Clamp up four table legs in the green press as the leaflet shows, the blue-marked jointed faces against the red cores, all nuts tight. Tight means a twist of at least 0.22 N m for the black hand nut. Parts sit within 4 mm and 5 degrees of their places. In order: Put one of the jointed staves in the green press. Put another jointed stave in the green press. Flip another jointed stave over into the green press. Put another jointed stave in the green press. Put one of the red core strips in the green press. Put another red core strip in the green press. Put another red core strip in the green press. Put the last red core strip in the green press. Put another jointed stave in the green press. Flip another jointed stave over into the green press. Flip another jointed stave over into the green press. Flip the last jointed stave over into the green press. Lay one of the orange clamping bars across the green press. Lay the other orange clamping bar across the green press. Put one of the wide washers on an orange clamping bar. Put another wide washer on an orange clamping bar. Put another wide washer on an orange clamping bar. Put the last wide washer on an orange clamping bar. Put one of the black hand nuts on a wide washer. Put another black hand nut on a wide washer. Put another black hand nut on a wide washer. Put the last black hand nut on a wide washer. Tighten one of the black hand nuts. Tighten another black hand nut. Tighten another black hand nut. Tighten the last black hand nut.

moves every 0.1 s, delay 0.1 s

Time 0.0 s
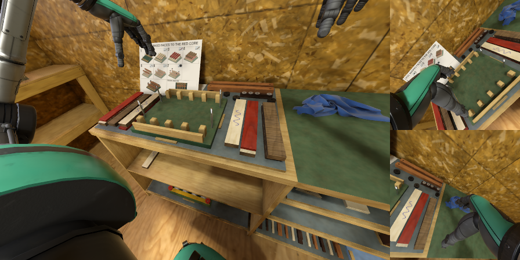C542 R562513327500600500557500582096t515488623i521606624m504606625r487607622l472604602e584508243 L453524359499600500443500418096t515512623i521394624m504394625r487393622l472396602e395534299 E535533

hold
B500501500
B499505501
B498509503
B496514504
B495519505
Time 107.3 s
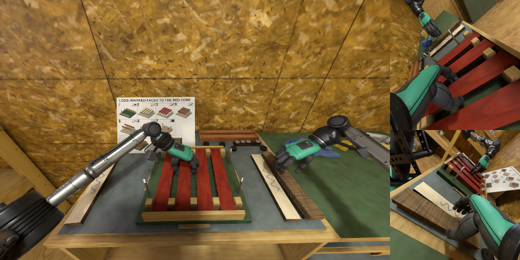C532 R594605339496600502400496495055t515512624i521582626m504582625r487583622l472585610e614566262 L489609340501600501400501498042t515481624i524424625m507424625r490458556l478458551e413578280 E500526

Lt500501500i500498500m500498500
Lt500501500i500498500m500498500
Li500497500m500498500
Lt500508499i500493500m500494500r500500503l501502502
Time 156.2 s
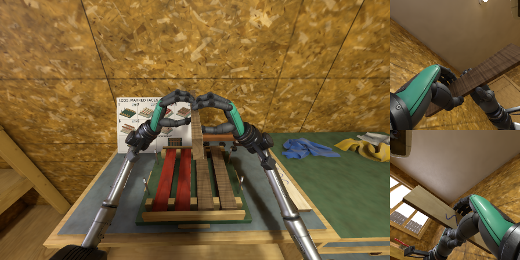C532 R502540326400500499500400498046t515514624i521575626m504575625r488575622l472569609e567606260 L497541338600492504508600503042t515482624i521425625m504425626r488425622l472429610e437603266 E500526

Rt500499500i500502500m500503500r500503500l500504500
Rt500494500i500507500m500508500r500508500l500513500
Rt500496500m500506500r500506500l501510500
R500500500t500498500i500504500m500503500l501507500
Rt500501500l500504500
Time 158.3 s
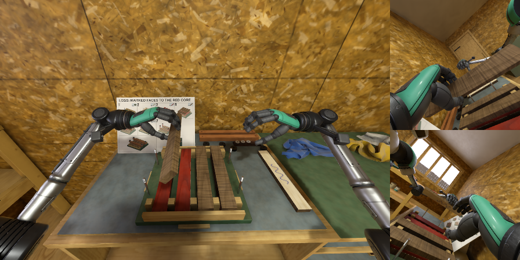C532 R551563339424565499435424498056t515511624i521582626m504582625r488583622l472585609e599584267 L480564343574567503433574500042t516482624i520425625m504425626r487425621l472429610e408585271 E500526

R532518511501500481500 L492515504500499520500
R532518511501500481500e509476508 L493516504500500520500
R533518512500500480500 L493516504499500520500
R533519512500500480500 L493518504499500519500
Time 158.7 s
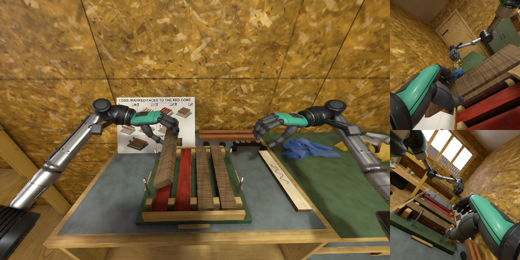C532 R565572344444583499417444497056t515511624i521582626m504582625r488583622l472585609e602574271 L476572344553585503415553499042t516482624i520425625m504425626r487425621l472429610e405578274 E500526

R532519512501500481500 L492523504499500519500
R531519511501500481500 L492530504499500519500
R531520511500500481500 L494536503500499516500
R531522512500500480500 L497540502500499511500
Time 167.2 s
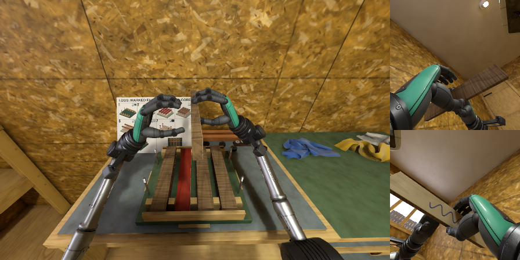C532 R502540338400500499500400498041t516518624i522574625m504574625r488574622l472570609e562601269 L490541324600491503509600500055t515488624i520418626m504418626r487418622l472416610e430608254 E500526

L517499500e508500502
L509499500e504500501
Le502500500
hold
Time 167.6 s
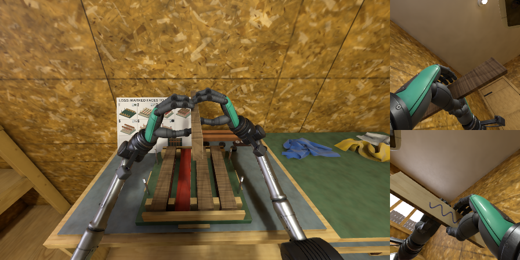C532 R502540338400500499500400498041t516518624i522574625m504574625r488574622l472570609e562601269 L497541324600491504509600501055t515488624i520418626m504418626r487418622l472416610e433608255 E500526

L500499500
Lt500497500i501503500m500504500r500503500l500501499
Lt500495500i501505500m500506500r500505500l500503499
Lt500495500i500505500m500506500r500505500l500504500
Lt500496500i500505500m500506500r500505500l500506500
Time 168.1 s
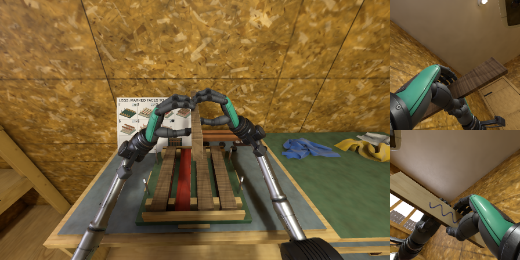C532 R502540338400500499500400498041t516518624i522574625m504574625r488574622l472570609e562601269 L498541324600491504509600501049t515486625i521421626m504422626r487421622l472418609e433608255 E500526

Lt500501500i500506500m500501499r500505500l500506500
Lt500499500i500501500m500502499r500506500l500505500
Lt501482497i500507498m500505498r500502500l500505500
Lt503465491i499515496m500510498r501504499
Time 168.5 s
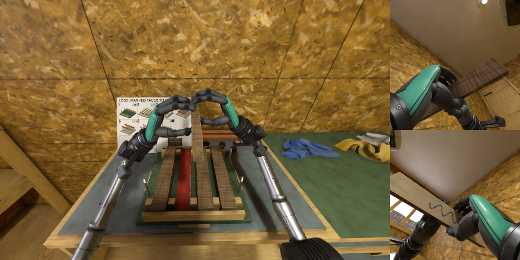C532 R502540338400500499500400498042t515517624i522574625m504574625r488574622l472570609e562601269 L498541324600491504509600501046t515486625i521425626m504425625r487425622l472425609e433608255 E500526

Lt505455484i499522494m500513496r501506498
hold
Lt504457484i499524494m501515496l500502500
hold
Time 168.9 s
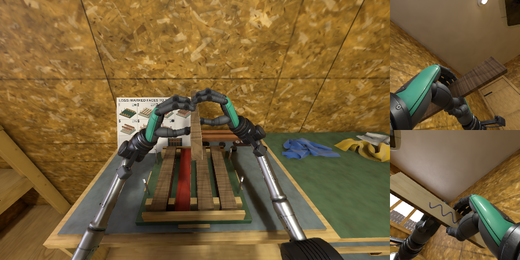C532 R502540338400500499500400498041t516518624i522574625m504574625r488574622l472570609e562601269 L498541324600491504509600501042t515482624i521426625m504425625r487425622l472428609e433608255 E500526

hold
Rt501534490i499482496m500491498r500495499
Rt500512498i500494499m500497499r500498500
Rt500499500i500501500m500501500r500501500l500501500
Rt500499500i500501500r500502500l500502500
Rt500499500i500502500m500502500r500503500l500503500
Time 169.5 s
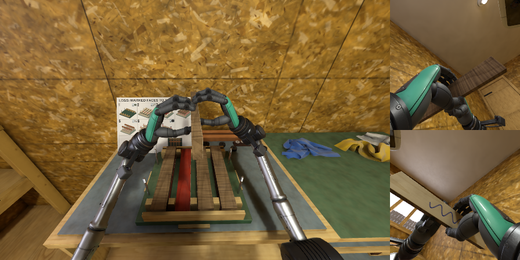C532 R502540338400500499500400498045t516515624i522575626m504575625r488575622l472570609e562601269 L498541324600491504509600501042t516482624i520426625m504425626r487425621l472430609e433608255 E500526

Rt500499500i500502500m500503500r500503500l500503500
Rt499496499i500505500m500506500r500505500l500507500
Rt499494499i500507500m500507500r500506500l501509500
Rt498496500i500504500m500504500
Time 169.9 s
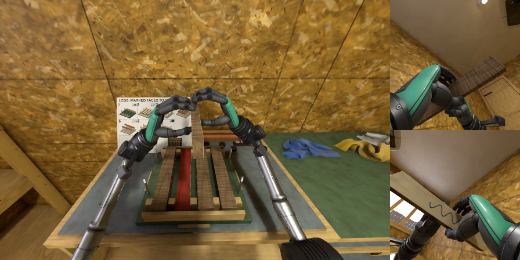C532 R502540338400500499500400498054t516511624i522579626m504580625r488580622l472577609e562601269 L498541324600491504509600501042t517482624i520426625m504426625r487426621l472430609e433608255 E500526

Rt499500500m500501500l500506500
R502500500t499503501 L498500499t500457484i500525493
R511501500i499500500e509500499 L492501500
R523502500500500499500t500502500 L485503500500500503500
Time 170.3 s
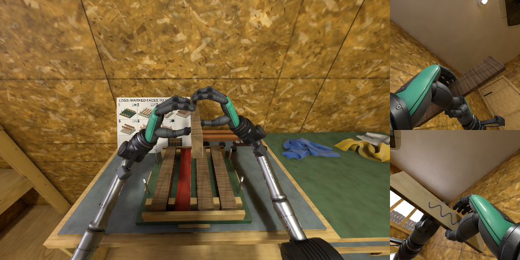C532 R502540338400500499500400498057t515510624i522582626m504582625r488583622l472585609e562601269 L497542324600491504509600501042t517482624i520426625m504426625r487426621l472430609e433608255 E500526

R535506500500500495500 L485507502500500509500
R541510501500500489500 L490511503500500516500
R538514501500500484500 L495514504500500519500e467484508
R532515501500500481500 L498516504500500520500e468483509
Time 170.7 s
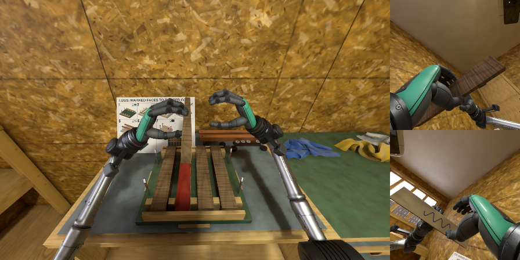C532 R517543338401510499490401498056t515511624i521582626m504582625r488583622l472585609e571599268 L492546325600507504493600500042t517482624i520426625m504426625r487426621l472430609e425606256 E500526

R527517500500500480500 L499516504500500519500t499457484i500524493e472482509
R526517500500500480500 L499515504499500519500
R526517501500500480500 L499514504499500520500
R526518501500500480500 L499515505500500520500
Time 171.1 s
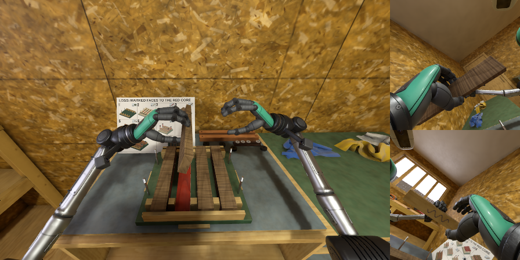C532 R528552338407537499463407498056t515511624i521582626m504582625r488583622l472585609e585594268 L491554327594534503466594499042t516482624i521426625m504426625r487426621l472430609e413599259 E500526

R526517500500500480500 L500516505500500519500
R526517500500500479500 L500516505500500519500
R526517500501500479500e523480500 L500515504500500520500
R525517500501500480500e521480499 L500515504500500520500
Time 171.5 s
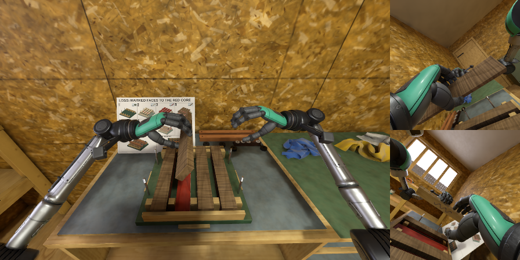C532 R541561339424565500435424498056t515511624i521582626m504582625r488583622l472585609e597584268 L491562329579561502439579499042t516482624i521426625m504426626r487426621l472430609e405589265 E500526

R525518501500500480500 L500515504500500519500
R525518501500500480500 L500515504500499519500
R525518500500500480500 L501516504500499520500
R525518500500501480500 L501516504500500520500
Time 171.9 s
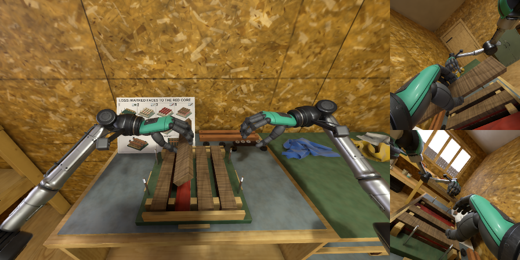C532 R551568339442581500419442499056t515511624i521582626m504582625r488583622l472585609e602579268 L490569331562578502422562498042t516482624i521426625m504426626r487426621l472430609e403584268 E500526

R525518500500500480500 L501517505499500519500
R524519500500500480500 L501519505499500519500
R524518501500500480500 L501525504500500519500
R524518501500500480500 L501532504500500519500e503490509
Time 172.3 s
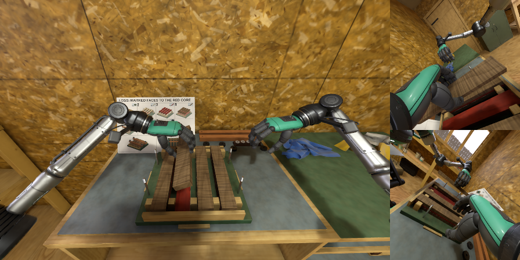C532 R562577339466594500406466499056t515511624i521582626m504582625r488583622l472585609e606573268 L490578333538592501408538498042t516482624i521426625m504426626r487426621l472430609e403577274 E500526

R524518500500500480500 L501539503500500514500
R522518500500500481500 L500541502501500509500
R517514500501500485500 L500533500
R511509500501500490500 L500521500t500457484i500524493
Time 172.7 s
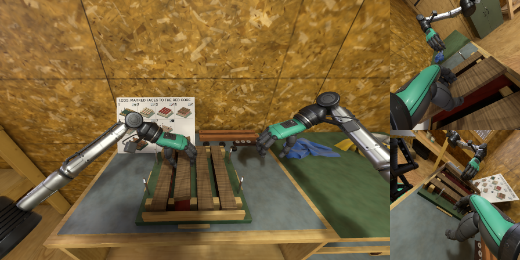C532 R572584339493600499400493499056t515511624i521582626m504582625r488583622l472585609e608569268 L489594334521598501402521498042t515482624i521426625m504426626r487425621l472430609e405576276 E500526

R506504499500500495500 L500509500
R502501499500500498500 L500503499500500500500
hold
R500499500
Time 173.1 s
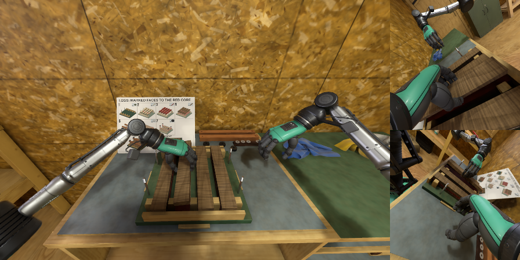C532 R575586339500600500400500499056t515511624i521582626m504582625r488583622l472585609e609569267 L490598334521598501402521498042t514482624i522426625m504426626r488425622l472430609e405578274 E500526

hold
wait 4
R499500500
hold
R499500500
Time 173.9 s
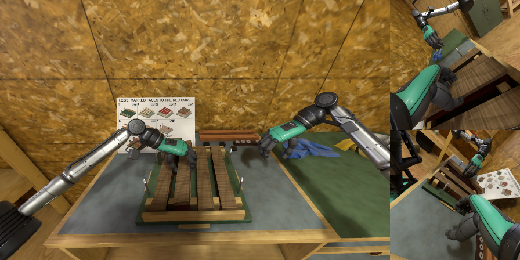C532 R574586340500600500400500499056t515511624i521582626m504582625r488583622l472585609e609569267 L490598334521598501402521498042t514482624i522426625m504426626r488425622l472430609e405578274 E500526

L500499500
hold
L500500500t502457484m500514496r500506499
L500504499
L501509499500500499500
L501511499
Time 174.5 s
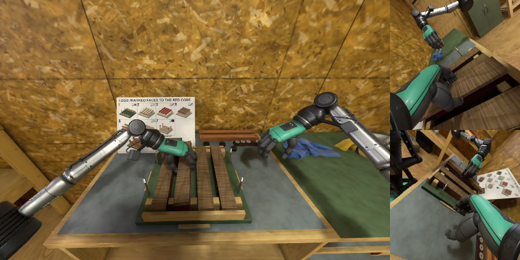C532 R574586340500600500400500499056t515511624i521582626m504582625r488583622l472585609e609569267 L490599334521598501402521498042t514482624i522426625m504425626r487425622l472430609e405578274 E500526

L500510500
L497506500
L495503500501499501500
L498502499502499507500
